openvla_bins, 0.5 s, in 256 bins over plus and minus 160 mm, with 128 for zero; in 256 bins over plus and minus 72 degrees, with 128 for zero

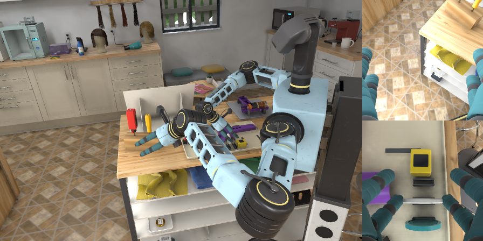R 257 73 1363, 67 60 44, 17 44 -88, 63, tips 19 -40 131, 19 39 131, -19 33 131, -19 -33 132. L -86 70 913, -52 30 80, 72 -36 60, 112, tips 19 66 131, 19 -66 131, -19 -66 131, -19 66 131. Base. Camera 793, -6 -89 -46

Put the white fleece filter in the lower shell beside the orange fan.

132 121 134 128 128 128 144 128 128 128 128 128 128 128 128 128 128 128 128 128 128 128 128 128 128 255 128 128 128 128 128 128 128 128 128 128 128 128 128 128 128
